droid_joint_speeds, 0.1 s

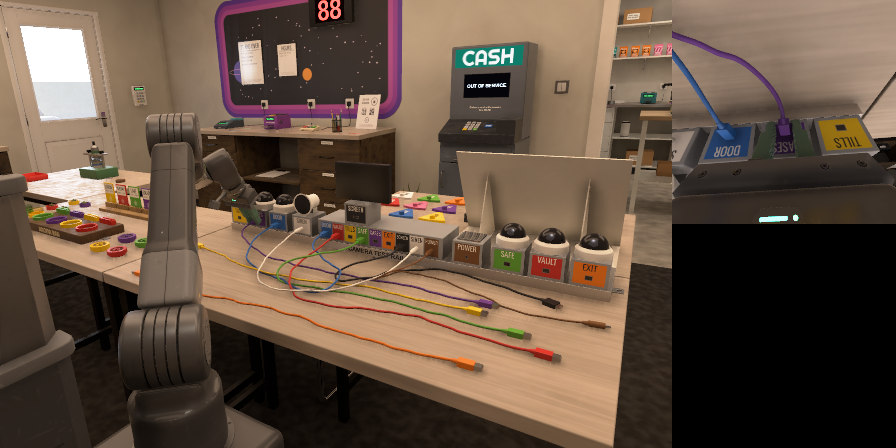R joints -44 56 48 -25 56 54, 700 422 57, 50 0 -87, 0 100 0, 23. Torso joints 299. Base. Camera -304 -561 453, 80 53 -29, 55 -84 -3

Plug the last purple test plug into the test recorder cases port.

[-0.02, -0.07, 0.05, 0.00, 0.02, 0.01, 0.74, 0.001, 0.000, 0.000, 0.00]
